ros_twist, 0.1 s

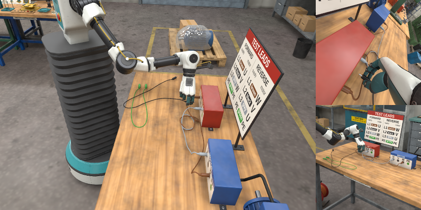R 347 -619 59, 11 16 -98, -57 -80 -20, 9, tips 15 34 124, 24 58 125, 6 58 125, -10 42 56, -22 41 51. Base. Camera -310 -1366 780, 42 67 -61, 86 -51 2

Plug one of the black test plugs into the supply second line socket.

twist: {linear: {x: 0.023, y: -0.022, z: -0.002}, angular: {x: -0.04, y: -0.07, z: 0.12}}
gripper: {position: 0.000}
thumb: {thumb_x: 0.000, thumb_y: 0.000, thumb_z: 0.000}
index: {index_x: 0.000, index_y: 0.000, index_z: 0.000}
middle: {middle_x: 0.000, middle_y: 0.000, middle_z: 0.000}
ring: {ring_x: 0.000, ring_y: 0.000, ring_z: 0.000}
little: {little_x: 0.000, little_y: 0.000, little_z: 0.000}
cmd_vel: {linear: {x: 0.000, y: 0.000}, angular: {z: 0.00}}
